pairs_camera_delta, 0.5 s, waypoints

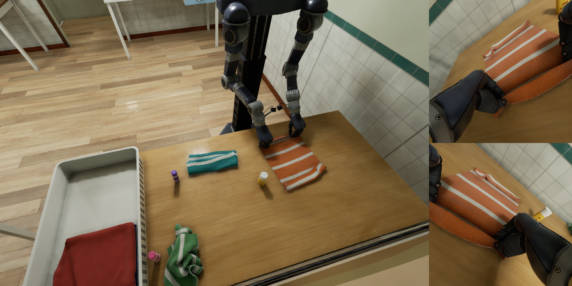R 304 10 1127, 12 62 77, 39 69 -61, 1, tips 15 35 125, 21 50 126, 3 51 125, -13 47 122, -28 49 109. L 471 -49 1168, -4 67 74, -39 -69 61, 0, tips 14 -36 125, 18 -53 126, 4 -50 126, -12 -47 122, -28 -48 109. Base. Camera 1733, -1 -59 -80

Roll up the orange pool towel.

R: position x=-1 y=+3 z=+6 rotation rx=+0.3 ry=-0.2 rz=+0.1 grip=-1 thumb thumb_x=+4 thumb_y=+34 thumb_z=-16 index index_x=-2 index_y=-19 index_z=-9 middle middle_x=+2 middle_y=-10 middle_z=-5 ring ring_x=+0 ring_y=+1 ring_z=+0 little little_x=+0 little_y=+1 little_z=+0 | L: position x=+1 y=+2 z=+4 rotation rx=+0.4 ry=+0.0 rz=+0.0 grip=-1 thumb thumb_x=+5 thumb_y=-33 thumb_z=-16 index index_x=+2 index_y=+19 index_z=-9 middle middle_x=+1 middle_y=+11 middle_z=-6 ring ring_x=+0 ring_y=+0 ring_z=+0 little little_x=+0 little_y=+0 little_z=+0 | base forward=+0 left=+0 turn_left=+0.0
